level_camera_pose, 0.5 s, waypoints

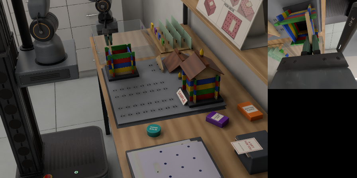R -169 708 1548, 1 100 0, -98 1 -20, 5. Base. Camera 890, -4 53 84, 100 7 0
R458677637501600500402501480005 B500500500

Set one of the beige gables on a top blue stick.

R458679637501600500402501481000
